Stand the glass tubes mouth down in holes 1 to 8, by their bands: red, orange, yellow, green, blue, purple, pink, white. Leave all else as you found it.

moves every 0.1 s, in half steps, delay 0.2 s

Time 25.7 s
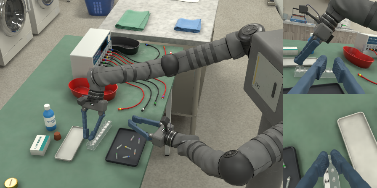C536 R440770537480587454408500539005e527725604 L484748540418500557557500582013e562705435

R500514500
R500514500
R500514500
R500512500
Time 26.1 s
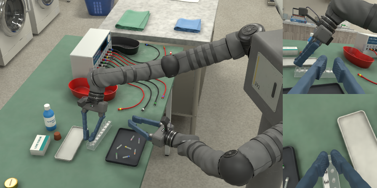C536 R440773537480587454408500539005e527726604 L484748540418500557557500582013e562705436

hold
R500506500
hold
hold
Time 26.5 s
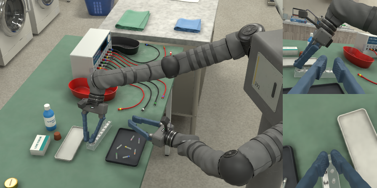C536 R440774537480587454408500539005e527727604 L484748540418500557557500582013e562705436

R500500500500500500505
hold
hold
hold
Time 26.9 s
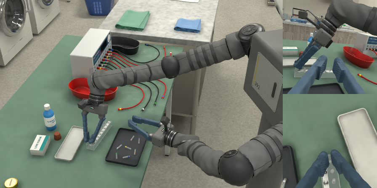C536 R440774537480587454408500539010e527727604 L484748540418500557557500582013e562705436

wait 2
R504486500 L511500491510500492500
R510470497 L528500480521500484500
R533450489 L555500463543500469500
R560442480503496498500 L576500448560500460500
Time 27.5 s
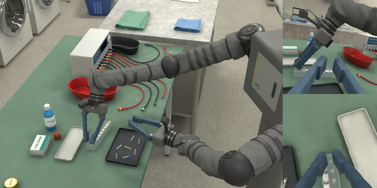C536 R441773537480587454408500539011e527726605 L486748538417500556556494582013e564705434

R587450472510490494500 L591500438573500450500e585550409
R606466468520482491500 L597500432580500446500e598550409
R616486465530476488500 L599498431582500445500e606548411
R620500465538470486500 L598500434578500447500e611544420
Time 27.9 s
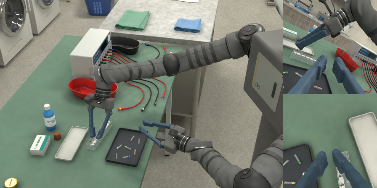C536 R455764532485590459406499534011e528727609 L501748528417501556547446570013e576713420

R620512465543468487500 L582498445565500457500
R619522468544466489500 L560498460549500468500
R615534468545466491500 L535498476529500482500
R605544471544466492500
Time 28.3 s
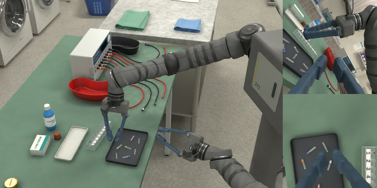C536 R472765527494597476402499519011e526724606 L513748520417501556531417547013e592719409

R580548479537472493500
R552544487528480496500
R528530493517488497500
R512516498
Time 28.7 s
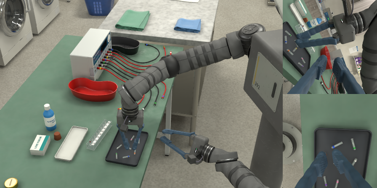C536 R486772523499600496400499503011e526723598 L515748519417500556528414542013e595720407

hold
hold
hold
R499506503500498500500
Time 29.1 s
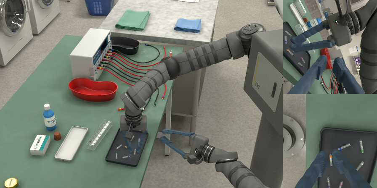C536 R488774523500600500400500500011e526723596 L515748519417500556528414542013e595720407

R499514507500494500500
R499526510500490500500
R500536512500488500500
R499536507500488500500
R500528504500490500496
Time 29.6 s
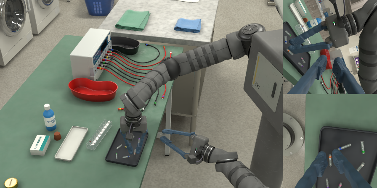C536 R487778524500600500400500496011e527725597 L515748519417500556528414542013e595720407

R501520502
hold
R500506500
hold
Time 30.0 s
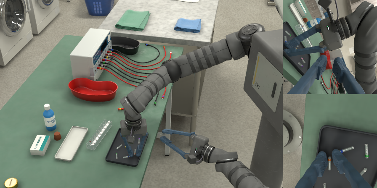C536 R487781525500600500400500492004e528728597 L515748519417500556528414542013e595720407

hold
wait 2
R500490500 L489500509
R500472500e497490502 L473500517502500499500
R496442505496504500500 L449500535
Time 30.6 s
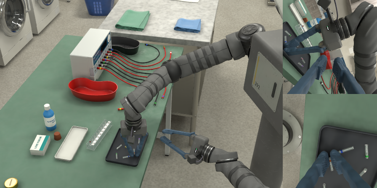C536 R487781525500600500400500492003e528728597 L515748519417500556528414542013e594720408

R486418512491512500500 L429500549
R469404526479526500500 L412500560e425504562
R453400540468542500500 L406500566e420500570
R444402547456556504500 L403500568e422498573
